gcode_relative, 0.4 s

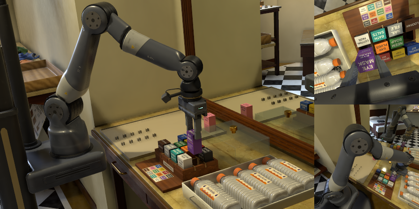R 386 -351 161, 1 5 -100, 7 100 5, 42. Base. Camera -308 -1479 700, 43 85 -31, 87 -48 -10

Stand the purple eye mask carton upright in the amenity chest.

G91 G1 X-0.6 Y-0.2 Z-15.6 A0.0 B0.0 C0.0 S38.5
